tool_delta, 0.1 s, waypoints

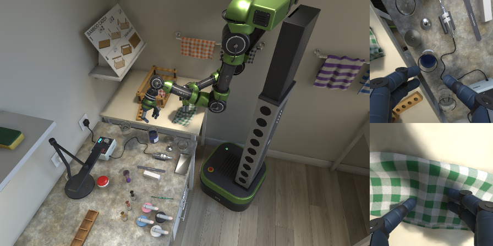R 13 1201 1237, 0 100 -2, -10 -2 -99, 49, tips 0 -33 146, 12 33 147, -12 32 147. L -195 1032 1005, 0 100 0, -70 0 -72, 36, tips 0 27 145, 12 -26 147, -12 -26 147. Base. Camera 1219, 0 73 68, 100 0 0

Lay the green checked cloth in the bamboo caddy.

R500500505500500499500t500501500i500500500m500499500 L500500500500500502501t500499500i500500500m500500500 B500500500
